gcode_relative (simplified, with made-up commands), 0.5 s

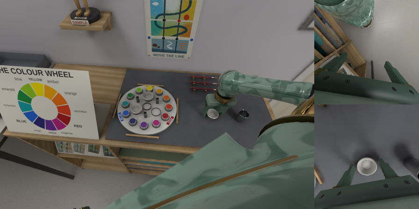R 281 -438 853, 0 1 -100, -47 -88 0, 70. L 223 275 705, 10 -2 -99, -16 99 -4, 110. Base. Head -30 55. Camera 107 -36 1428, 50 -29 -82, -50 -87 0

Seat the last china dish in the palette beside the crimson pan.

T1 G91 G1 X-0.6 Y0.0 Z-1.0 A0.0 B0.0 C0.0 S42.5
